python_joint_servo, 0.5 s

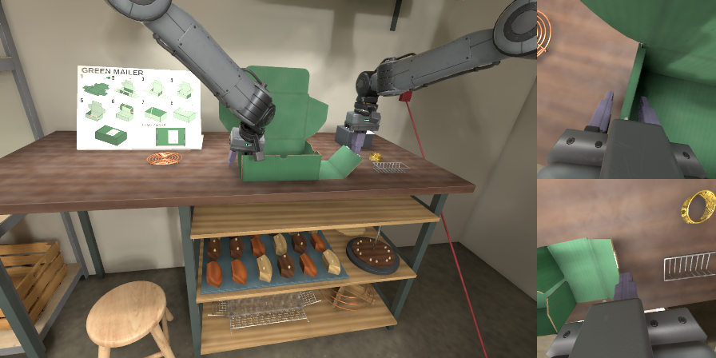R joints -20 5 -16 95 6 -72 11, 288 -179 70, 4 -1 -100, 0 -100 1, 0. L joints -5 28 -65 83 38 -49 41, 293 206 28, 46 20 -86, 10 -98 -18, 44. Torso joints 712. Base. Camera -468 256 336, 89 -17 -43, -16 -98 6
right.servo_j([-0.350, 0.089, -0.279, 1.656, 0.107, -1.254, 0.186])
right.gripper.move(0.000)
left.servo_j([-0.089, 0.495, -1.129, 1.452, 0.656, -0.863, 0.709])
left.gripper.move(0.044)
torso.move(0.712)
base.move(0.000, 0.000, 0.000)

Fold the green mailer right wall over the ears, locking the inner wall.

right.servo_j([-0.284, 0.096, -0.459, 1.665, 0.209, -1.366, 0.258])
right.gripper.move(0.020)
left.servo_j([-0.084, 0.474, -1.150, 1.409, 0.689, -0.831, 0.711])
torso.move(0.711)
